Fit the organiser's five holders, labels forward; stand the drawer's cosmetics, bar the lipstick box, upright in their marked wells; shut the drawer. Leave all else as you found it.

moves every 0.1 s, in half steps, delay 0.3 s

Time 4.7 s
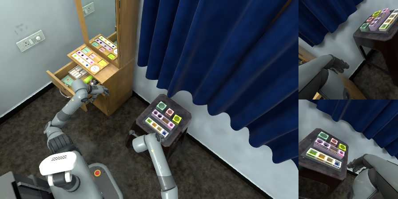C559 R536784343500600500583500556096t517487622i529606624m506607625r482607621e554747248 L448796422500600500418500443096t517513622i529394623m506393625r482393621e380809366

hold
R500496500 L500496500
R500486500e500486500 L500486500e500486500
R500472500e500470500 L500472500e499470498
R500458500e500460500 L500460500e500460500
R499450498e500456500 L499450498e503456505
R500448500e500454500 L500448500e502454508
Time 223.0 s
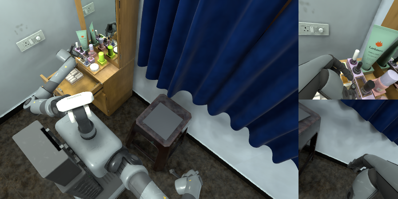C559 R593809299500600500585500553096t517487622i529606623m506607625r482607621e544689243 L400784504558571539573475437011t517473624i525435625m506456574r487460566e362765384

L507554445502536508500
L514560446502538508500
L520562450500538509500
L524564455500536509500
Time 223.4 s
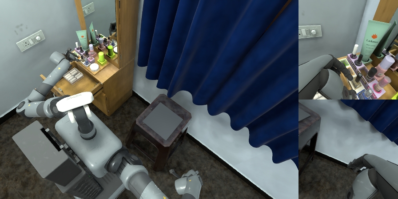C559 R593809299500600500585500553096t517487622i529606623m506607625r482607621e543689244 L399788492562574524556479420011t517473624i525435625m506456575r487460567e357761372

L529562459501536506500
L532560462501536506500
L534560465500538509500
L539562470500538509500
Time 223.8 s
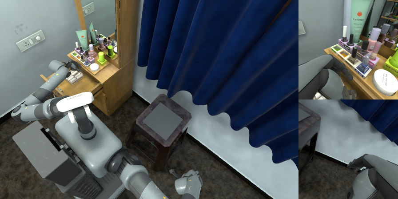C559 R593809299500600500585500553096t517487622i529606623m506607625r482607621e543689244 L403802481562578507533483407011t517473624i525435625m506456575r487460567e355759367

L542562473501536506500e498490528
L544562476501536506500
L543560479500536509500
L540554482500532509500
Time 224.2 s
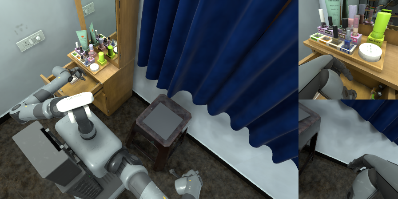C559 R593809299500600500585500553096t517487622i529606623m506607625r482607621e543689244 L411816473557582490506484402011t517473624i525435625m506456575r487460567e354757370

L529542486501526506500
L518526491502520504500
L509512496
hold
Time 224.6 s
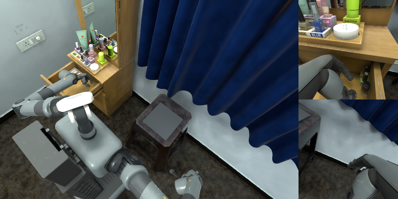C559 R593809299500600500585500553096t517487622i529606623m506607625r482607621e544689243 L420828468548585477482484403011t517473624i525435625m506456575r487460567e356757378

L500500500500500500500
L500498500
L500500500t500501500i500499500
L501512497498500501500
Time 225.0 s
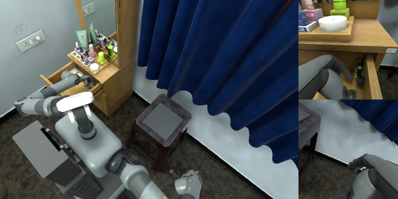C559 R593809299500600500585500553096t517487622i529606623m506607625r482607621e544689243 L421831467545586475476484404011t517473624i525435625m506456575r487460567e356757379

L501526497
L500532496501502502500
L500530496501502502500
L504520494
L507508492
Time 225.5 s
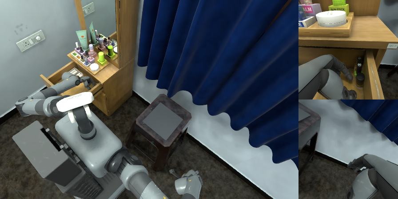C559 R593809299500600500585500553096t517487622i529606623m506607625r482607621e544689243 L422834467545586474476483404013t517474624i525434625m506456575r487460567e357758380

L509502491
L506502490
L502500490
L496500487
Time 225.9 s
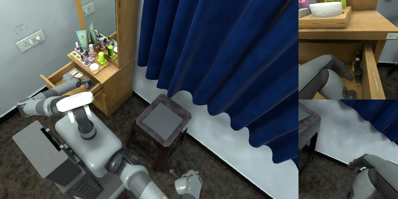C559 R593809299500600500585500553096t517487622i529606623m506607625r482607621e544689243 L423838465544586474475483405013t517474624i525434625m506456575r487460567e358761379

L493500486i500501499
L492500484
L492500484i500503499
L492500484i500504499
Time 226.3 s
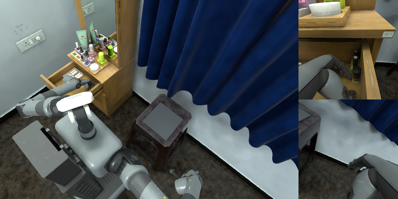C559 R593809299500600500585500553096t517487622i529606623m506607625r482607621e544689244 L422838463544586474476484404014t517474624i525431626m506456575r487460567e357760377

L492500484i499505499
L494498483i499506499
L495498485
L494498487i500504499
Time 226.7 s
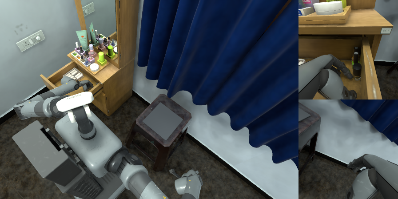C559 R593809299500600500585500553096t517487622i529606623m506607625r482607621e544689244 L419838460544586474476484404014t517474624i526431625m506456575r487460567e356759374

L491500495
L489500505i500498501
L487500511
L488496512i500497501
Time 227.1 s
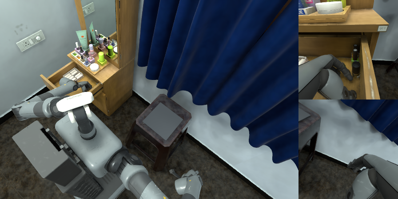C559 R593809299500600500585500553096t517487622i529606623m506607625r482607621e544689243 L417838458544586474475483405011t517474624i525437624m506456575r487460567e355757372

L491482518
L498466523503502501500
L512452525510508502500
L526444521516514501500
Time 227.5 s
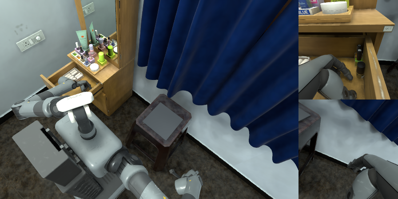C559 R593809299500600500585500553096t517487622i529606623m506607625r482607621e543689243 L415837460544586474475483405013t517474624i525434625m506456575r487460567e355757373

L531452509516514501500
L529470495509508500500
L517486494504504500500
L505496497
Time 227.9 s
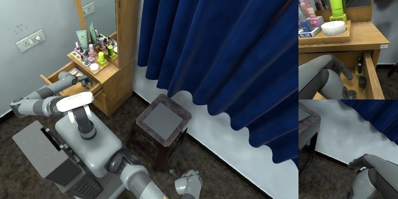C559 R593809299500600500585500553096t517487622i529606623m506607625r482607621e544689243 L420826465541589478467492406013t517474624i525433625m506456575r487460567e353753376

hold
hold
L507512496501500502500
L515524495500502504500
L518526496
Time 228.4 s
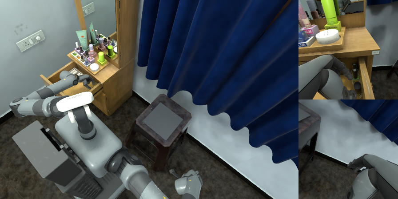C559 R593809299500600500585500553096t517487622i529606623m506607625r482607621e544689243 L422824464540589479466494406013t517474624i525433625m506456575r487460567e353753375

L513520496
hold
L502502499
hold
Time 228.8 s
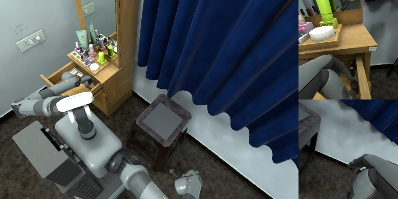C559 R593809299500600500585500553096t517487622i529606623m506607625r482607621e544689243 L424828463539590479465493407013t517474624i525433625m506456575r487460567e354756376

hold
Lt500497500i500503500
Lt500495500i499506500
Lt500495500
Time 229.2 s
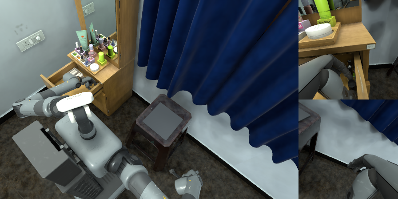C559 R593809299500600500585500553096t517487622i529606623m506607625r482607621e544689243 L425829463539590479465493407013t517474624i525433625m506456575r487460567e355757376

Lt500495500i499506500
Lt500499499i500502499
Lt501495499i500506498m500500498r500500499
Lt501492498i499508497m500500497r500500497
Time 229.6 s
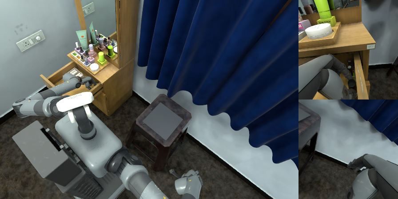C559 R593809299500600500585500553096t517487622i529606623m506607625r482607621e544689243 L425829463539590479465493407007t517471624i525437625m506456575r487460567e355757376

hold
L498498501t501491498m500500497r500500497
L489488505m500500497r500500497e492482506
L477472511t502492498i499508498m500500497r500500497e487472506
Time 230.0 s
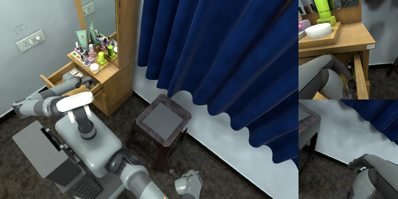C559 R593809299500600500585500553096t517487622i529606623m506607625r482607621e544689243 L425829463539590479465493407006t516470624i525439625m506456573r487460566e355757376

L462452519500496500500m500500497r500500497
L451436522500490500500
L446426526502486499500m500500497r500499497
L445420534502484499500
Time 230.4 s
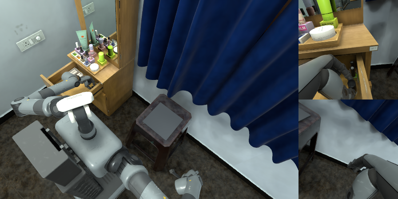C559 R593809299500600500585500553096t517487622i529606623m506607625r482607621e543689243 L421825465539590479465493406005t516469623i525439625m506456569r487460561e353752376

L444422541500482500500m500500497r500499498e498500487
L444426550500480500500e503510496
L446432558502480499500m500499498r500499499
L451434564502480499500
